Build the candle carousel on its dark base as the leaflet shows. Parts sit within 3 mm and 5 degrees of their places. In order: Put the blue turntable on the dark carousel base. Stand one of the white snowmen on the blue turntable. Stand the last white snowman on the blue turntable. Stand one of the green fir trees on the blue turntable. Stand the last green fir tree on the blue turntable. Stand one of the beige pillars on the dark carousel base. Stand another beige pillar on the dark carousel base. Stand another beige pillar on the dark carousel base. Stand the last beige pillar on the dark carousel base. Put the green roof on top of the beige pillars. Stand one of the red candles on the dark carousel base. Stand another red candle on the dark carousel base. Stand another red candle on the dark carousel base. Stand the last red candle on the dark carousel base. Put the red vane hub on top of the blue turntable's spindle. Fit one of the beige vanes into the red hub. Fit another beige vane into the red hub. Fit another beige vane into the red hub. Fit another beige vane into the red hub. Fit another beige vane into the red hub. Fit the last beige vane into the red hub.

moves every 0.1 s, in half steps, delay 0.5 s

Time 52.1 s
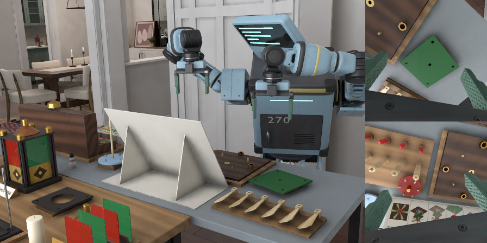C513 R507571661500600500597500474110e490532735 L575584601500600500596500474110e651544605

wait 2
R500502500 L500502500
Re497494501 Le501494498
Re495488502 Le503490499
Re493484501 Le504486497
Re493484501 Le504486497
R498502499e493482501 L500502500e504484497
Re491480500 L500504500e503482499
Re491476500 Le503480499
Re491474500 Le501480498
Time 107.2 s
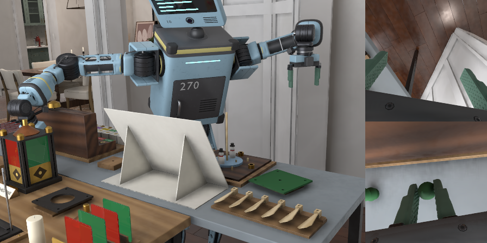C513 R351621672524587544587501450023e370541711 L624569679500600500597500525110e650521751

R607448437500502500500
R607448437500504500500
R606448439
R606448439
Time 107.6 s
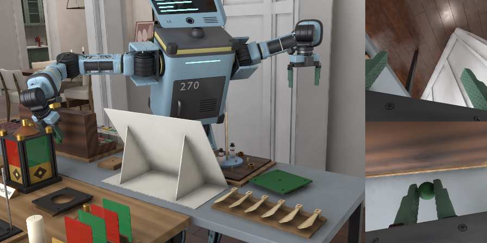C513 R369611662524587543586501450023e370541710 L624569679500600500597500525110e650521751

R609448438501502498500
R609448438
R606446439498502499500
R606446439498504499500e544496415
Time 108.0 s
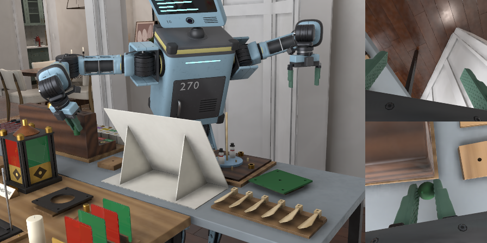C513 R393599648525587543585501448023e372542701 L624569679500600500597500525110e650521751

R606448439
R607448437
R611452439500502500500
R613456442
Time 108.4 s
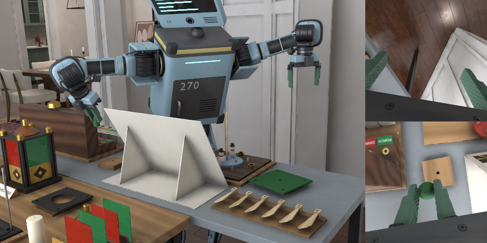C513 R419587633526587543585501447023e380544679 L624569679500600500597500525110e650521751

R616464446500502500500
R620476452e593480434
R626486458498504499500e592480445
R629494461
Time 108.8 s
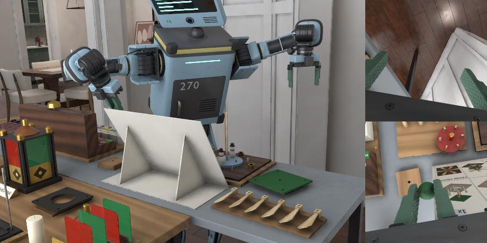C513 R443575619527587542584501445023e394542660 L624569679500600500597500525110e650521751

R628500463
R630498464498502499500
R629502466
R619504467500502500500
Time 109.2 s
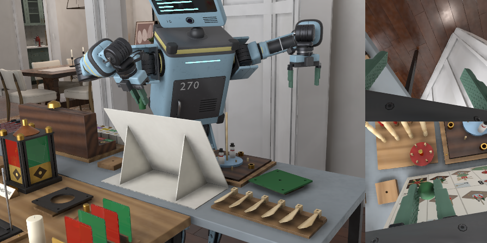C513 R465568609527587542583501444023e409539648 L624569679500600500597500525110e650521751

R610504472
R606518484498502499500
R608542502498504499500
R597566526e549526504
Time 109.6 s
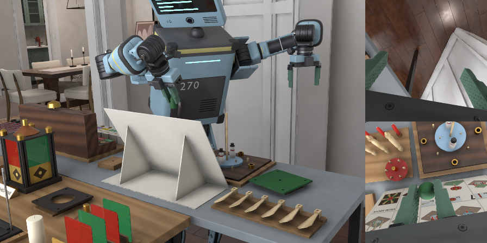C513 R497567600528587541582501443023e440536637 L624569679500600500597500525110e650521751

R575582546498502499500
R555594561
R546602570501504498500
R543604571
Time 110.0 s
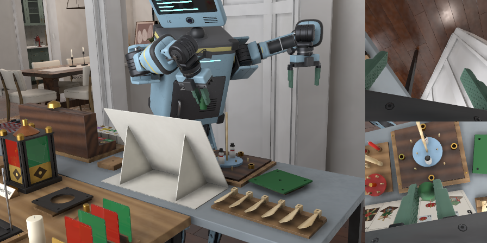C513 R522570595528587540581501441023e466536637 L624569679500600500597500525110e650521751

R542604568e490552502
R533600554e500546504
R518592531e505544507
R506576510
